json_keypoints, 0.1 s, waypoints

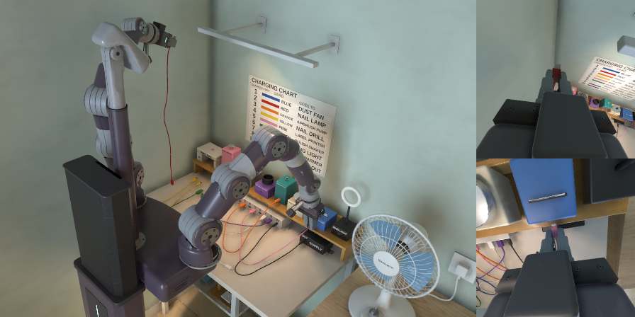R 526 -283 103, 25 0 -97, -1 -100 0, 11. L 379 317 675, 87 28 -42, 26 -96 -11, 15. Base. Camera -642 -956 1154, 64 57 -51, 69 -73 4
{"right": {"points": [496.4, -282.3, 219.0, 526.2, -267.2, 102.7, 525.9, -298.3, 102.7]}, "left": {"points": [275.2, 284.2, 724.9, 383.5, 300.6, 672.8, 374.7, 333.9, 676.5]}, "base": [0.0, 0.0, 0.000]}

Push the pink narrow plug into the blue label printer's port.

{"right": {"points": [501.6, -282.2, 218.1, 531.8, -273.0, 101.9, 531.5, -293.0, 101.9]}, "left": {"points": [274.5, 284.4, 724.9, 381.0, 307.9, 673.8, 375.9, 327.1, 675.9]}, "base": [-0.1, 0.1, 0.000]}
